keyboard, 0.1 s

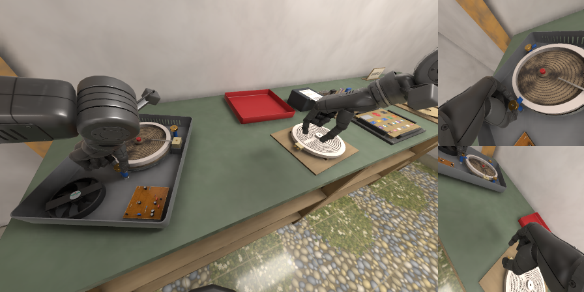R 284 248 313, 0 100 0, -75 0 66, 17, tips 15 24 124, 15 70 126, 6 44 74, -10 41 66, -22 39 60. L -238 314 229, 0 100 0, 94 0 -35, 8, tips 13 -30 124, 17 -62 126, 7 -44 67, -10 -40 59, -21 -40 53. Base. Head -12 28. Camera 385, 4 70 71, 100 -6 0

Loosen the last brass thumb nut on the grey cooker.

L> s1 q7 x8 thumb 2 -1 0 middle 0 0 -1
